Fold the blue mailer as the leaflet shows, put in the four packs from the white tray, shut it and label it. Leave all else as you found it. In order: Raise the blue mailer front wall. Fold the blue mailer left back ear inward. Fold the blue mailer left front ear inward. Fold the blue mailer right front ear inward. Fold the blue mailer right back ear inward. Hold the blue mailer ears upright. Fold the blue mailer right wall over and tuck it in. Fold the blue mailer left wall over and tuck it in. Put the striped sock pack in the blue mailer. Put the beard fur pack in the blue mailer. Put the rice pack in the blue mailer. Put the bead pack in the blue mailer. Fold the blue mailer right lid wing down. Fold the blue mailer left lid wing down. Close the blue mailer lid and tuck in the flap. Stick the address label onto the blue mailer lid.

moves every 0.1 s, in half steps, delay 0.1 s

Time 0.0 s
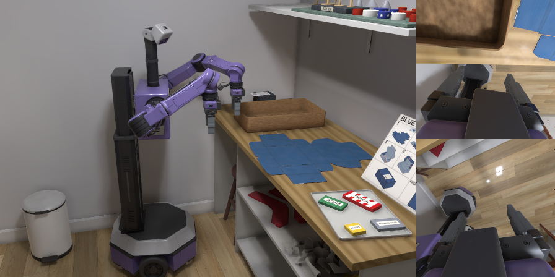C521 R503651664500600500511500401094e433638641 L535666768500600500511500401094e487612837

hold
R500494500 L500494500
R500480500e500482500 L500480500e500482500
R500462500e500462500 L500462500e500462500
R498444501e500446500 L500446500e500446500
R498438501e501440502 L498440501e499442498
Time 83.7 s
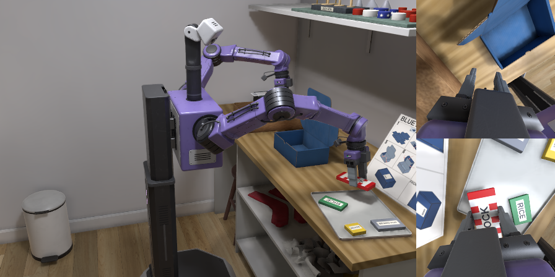C521 R639676588513598486426500432054e560593565 L593644729513598485451494413042e506589762

R453470621501464502500e493474529
R452470619501466502500e495476535
R452470619501466502500e497478539
R453472621500464500500e499480542
R456476621500464500500e503484546 L500500500
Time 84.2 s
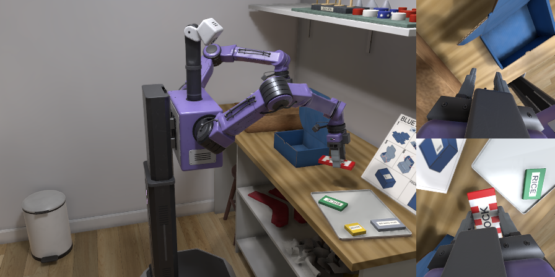C521 R629669615516598490447500415054e558586572 L593644729513598486451494413042e506589762

R460484624500464500500e509490552
R463494626501466502500e516498560
R467500629501464502500e517504566
R469502628501464502500e519508570
R471504627502464499500e518512573
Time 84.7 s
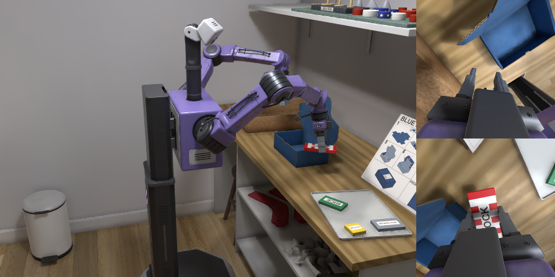C521 R619666643518598494473499404054e560584584 L593644729513598486451494413042e506589762

R472504629502466499500e517516575
R472506629502466499500e515522579
R472506629502464499500e512526583
R472506629500464500500e509530585
R472504629500464500500e505536587
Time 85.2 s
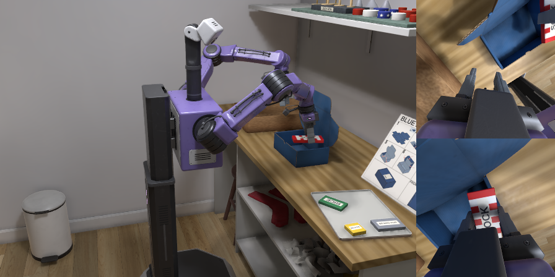C521 R613667671519598499500499400054e563588602 L593644729513598486451494413042e506589762

R472504626503466501500
R476504608503470501500
R482504586502476499500
R491502549
R497500523502494499500
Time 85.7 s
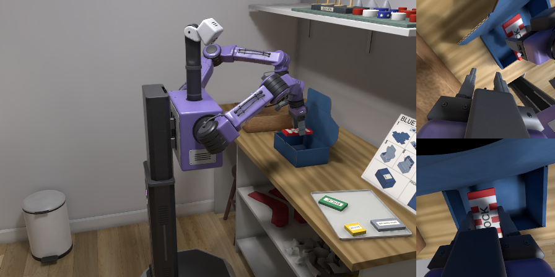C521 R606668697518598504525499403054e563596620 L593644729513598485451494413042e506589762

hold
hold
hold
hold
hold
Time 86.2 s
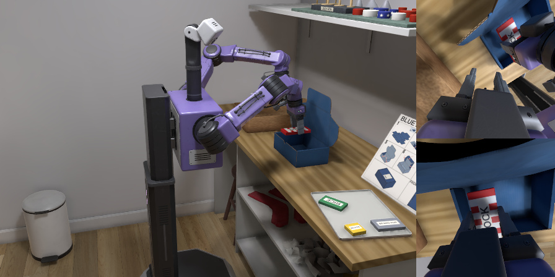C521 R606668700518598505527500404054e563597622 L593644729513598485451494413042e506589762

R503524498
R506554499e514524504
R506594499e519540510
R505612502e520548514
R501604502e515544514
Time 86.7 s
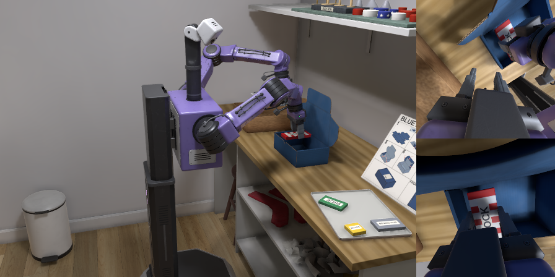C521 R607676700518598505527500404054e565601623 L593644729513598485451494413042e506589762

R498578501
R499542498
R499518498500500500517
hold
R500498500
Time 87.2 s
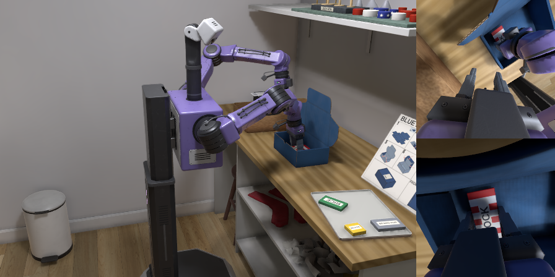C521 R607692700518598505527500404070e567608626 L593644729513598485451494413042e506588762

hold
R500494500
R500474500
R500448500
R501414497500502500500
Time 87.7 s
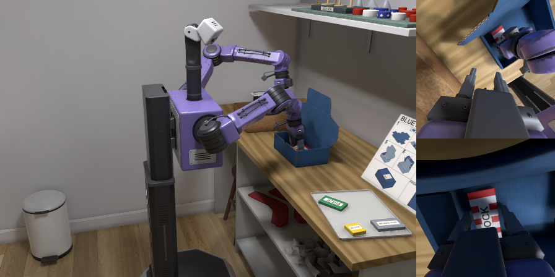C521 R607691700518598504527499404071e566607626 L593644729513598485451494413042e506588762

R502392487e486452476
R509394458500504500500e493446451
R516414427e500448427
R523448398500504500500e504454406
R524474381e506464396
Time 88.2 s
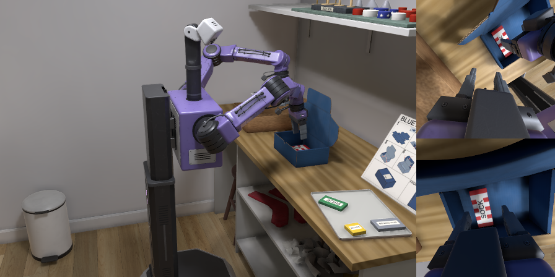C521 R608670695518598504526500403071e565596618 L593644729513598485451494413042e506588762

R527492372e504474392
R527498372498502501500e500480394
R527500372e497488396
R526500371498504501500e494494396
R527498370e488498397
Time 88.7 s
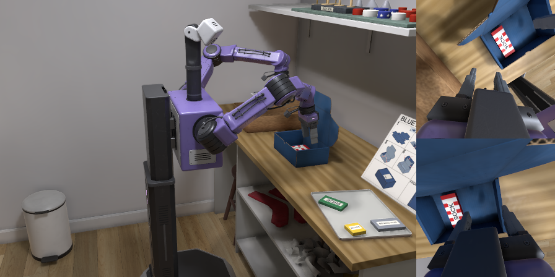C521 R614667667518598504524500403071e565590594 L593644729513598485451494413042e506589762

R526498371e484504399
R528500371498502501500e482510402
R528502371498504501500e480516408
R531506372e479520413
R534508373e477526419
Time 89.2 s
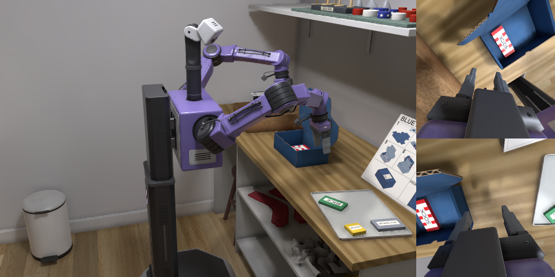C521 R621666639518598504522500402071e562591571 L593644729513598485451494413042e506589762

R538510375500502500500e478530425
R540514379500504500500e481534433
R541516378e479534438
R541518378e481536446
R541518378497502499500e482536453
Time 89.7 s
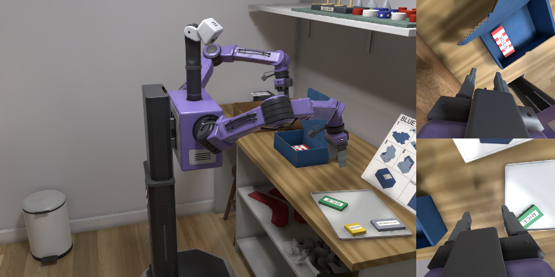C521 R629669611518598504520500402071e557598554 L593644729513598485451494413042e506589762

R540516379e485536458
R540516379500504500500e487534464
R541516378500504500500e490532471
R541516378e494532478
R541518378497502499500e500530484
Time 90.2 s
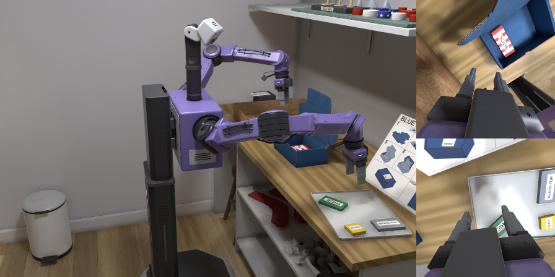C521 R639672584518598504518500402071e554606545 L593644729513598485451494413042e506589762

R542516380e504528491
R542516380499504498500e510526497
R541516381e516524505
R540516383e523524512
R535514400500502500500e530524520
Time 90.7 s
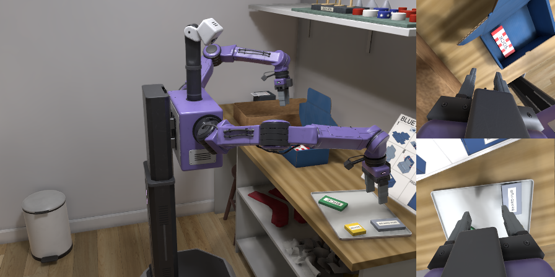C521 R648676556518598503516500401071e555613543 L593644729513598485451494413042e506589762

R529510422e528524521
R518504455
hold
hold
hold
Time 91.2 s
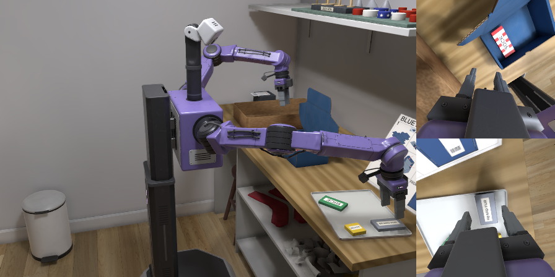C521 R654679540518598503516500401071e560617547 L593644729513598486451494413042e506589762

hold
R499514498499502498500
R499530498500504500500
R496548497500506500500
R495558498500506500500
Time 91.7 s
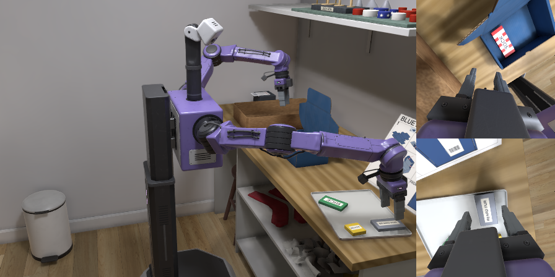C521 R653681540519598503515500401071e560617546 L593644729513598485451494413042e506589762

R495558498
R495546498500504500500
R497528499
hold
hold
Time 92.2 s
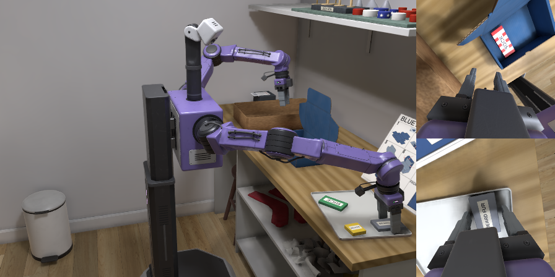C521 R653692540519598502511500401071e560620546 L593644729513598485451494413042e506589762

R500498500500500500497
hold
R500500500500500500497
hold
R500500500500500500497
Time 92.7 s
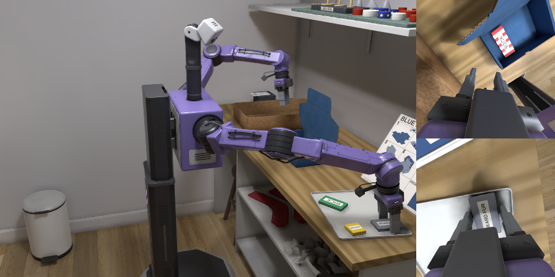C521 R653692540519598502511500401065e561621546 L593644729513598485451494413042e506589762

hold
R500500500500500500497
hold
R500500500500500500497
hold
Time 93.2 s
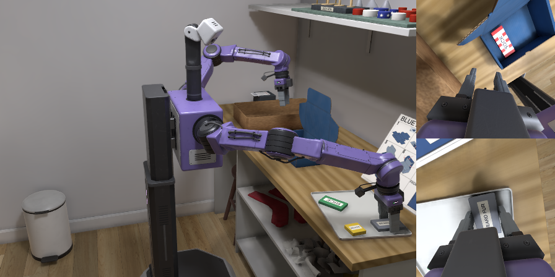C521 R653692540519598502511500401059e561621546 L593644729513598485451494413042e506589762

R500500500500500500497
hold
R498500501500500500497
hold
R499496498
R499474498
R497448504
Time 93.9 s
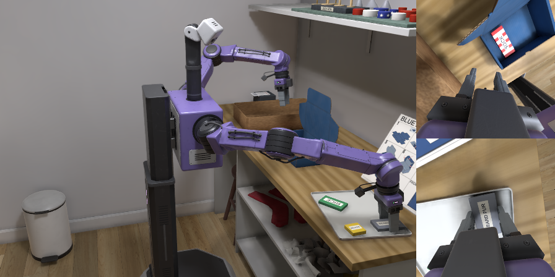C521 R653692540518598502511500401054e561621546 L593644729513598485451494413042e506589762

R491426528500500500497
R481422556500498500500
R471438590e469468481
R464460612500496500500
R459476622500496500500
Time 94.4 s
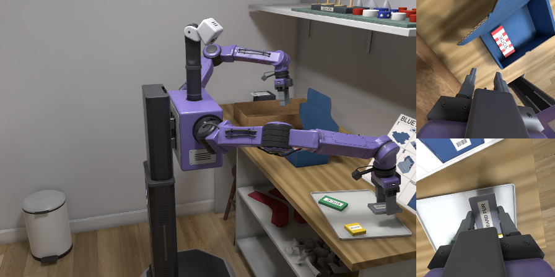C521 R650678548519598502512500401054e556614543 L593644729513598485451494413042e506589762

R461480626500494500500
R459482627
R457482628501494502500e502472515
R456482626e506474519
R457482628501494502500e510470526
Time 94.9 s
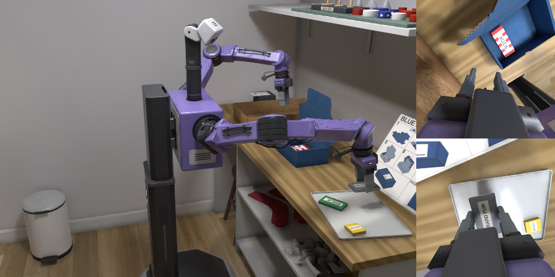C521 R641673576519598502515499401054e553607543 L593644729513598485451494413042e506589762

R459480627e513464536
R459480627500496500500e516464541
R459480627501496502500
R459482627501494502500
R458482625
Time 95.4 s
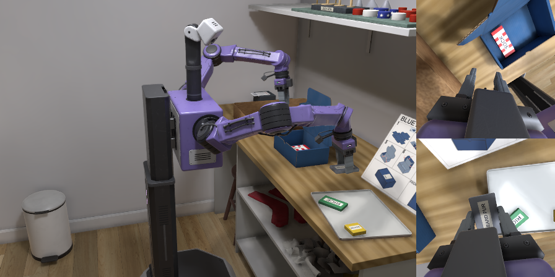C521 R631669604519598502518499402054e556600551 L593644729513598486451494413042e506589762

R460482624502496499500e519466563
R461486626502496499500e520472569
R463492626502494499500e522476575
R466500627501494502500e523480586
R467502629e523484590
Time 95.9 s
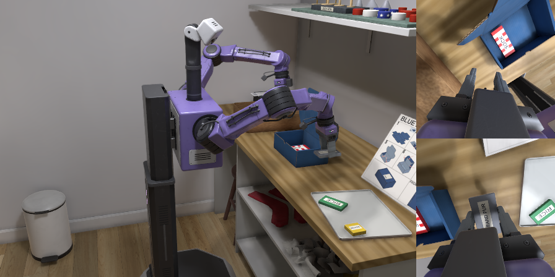C521 R622666632519598503522499402054e560592567 L593644729513598486451494413042e506589762

R469506628500496500500e522492596
R470506630502494499500e518496598
R470508630e515502600
R471508627502496499500e510506600
R474508609502496499500
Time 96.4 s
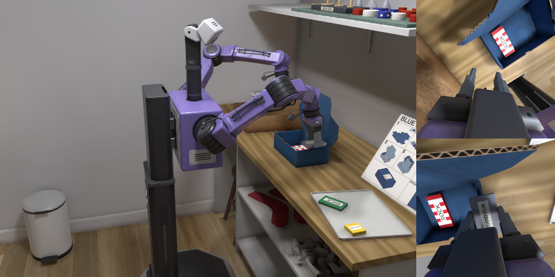C521 R615667661518598504525499403054e565590589 L593644729513598486451494413042e506589762

R481506584
R489500550
hold
hold
hold
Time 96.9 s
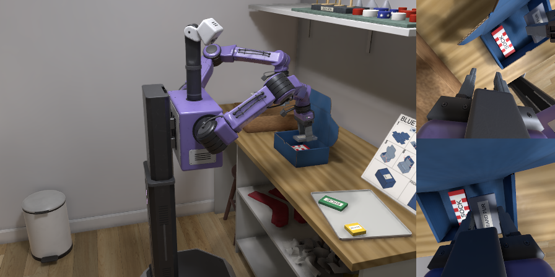C521 R610668678518598504527499404054e565591603 L593644729513598485451494413042e506589762

R502500499
hold
hold
R503518501
R504538500
R507566501e519530510
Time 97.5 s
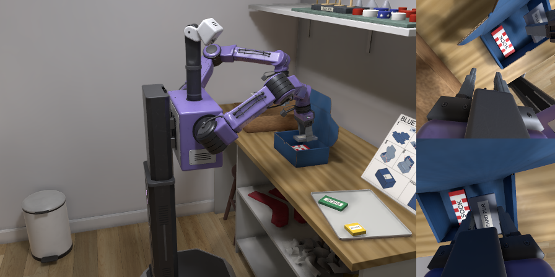C521 R611669678518598505527500404054e565591603 L593644729513598485451494413042e506589762

R507582501
R504590500
R502586499
R498568501500498500500
R498546501
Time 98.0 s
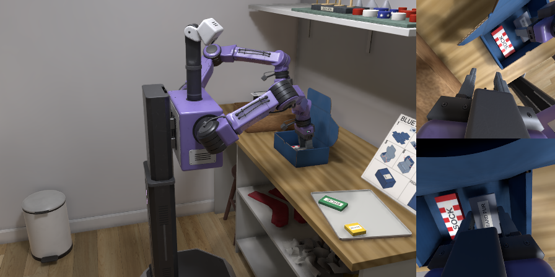C521 R612686678518598505527500404054e569598606 L593644729513598485451494413042e506589762

R500524500
R499508498500500500517
hold
R500498500
hold
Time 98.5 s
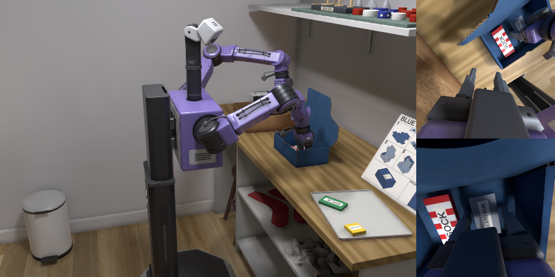C521 R612692678518598505528500404071e570601608 L593644729513598485451494413042e506589762

R500496500500502500500e503504496
R500476500500506500500
R499448498500512500500
R500412500500518500500
R499390494500524500500e472450491
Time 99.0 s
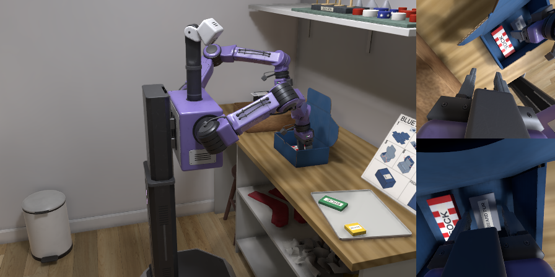C521 R612688678518598504524500403071e570599607 L593644729513598485451494413042e506589762

R501384474500530500500e470446476
R504398445500534500506e469448458
R505432412500534500500e472454438
R507466386498532501500e476464421
R508492372498530501500e479472413
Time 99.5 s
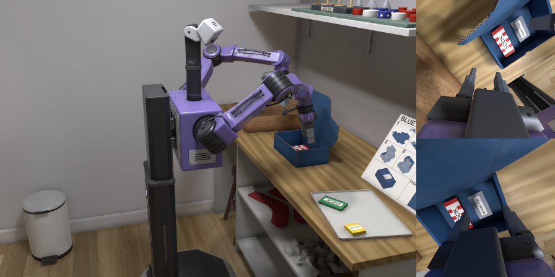C521 R613666670519598500502500400077e563588600 L593644729513598485451494413042e506589762

R509502369498528501500e478480412
R509508369500528500500e476486413
R508508367500528500500e474492414
R508512367498528501500e471498416
R506516368498528501500e471502420
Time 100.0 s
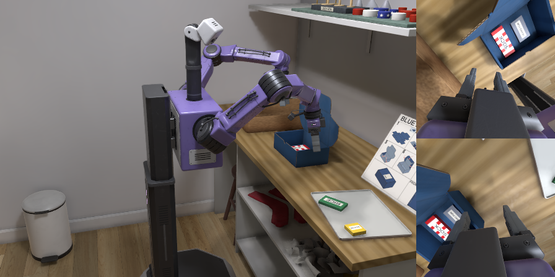C521 R615665642519598496480500402077e558583580 L593644729513598485451494413042e506588762

R506520368498528501500e471508424
R505524371498528501500e469510425
R505528371498528501500e471516429
R503530372498528501500e471518432
R504530369498528501500e470522434
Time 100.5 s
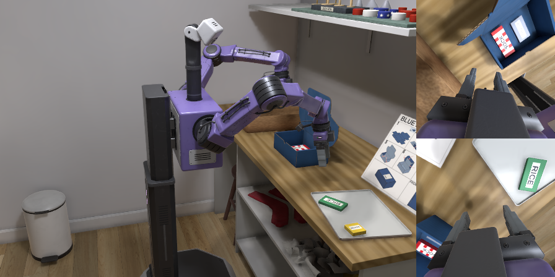C521 R616669613517598492459500409077e551585562 L593644729513598485451494413042e506589762

R502532370498528501500e467524438
R504532369498528501500e468528440
R504530374498528501500e470528446
R504526390500524500500e475524456
R502520414497518499500e481518470
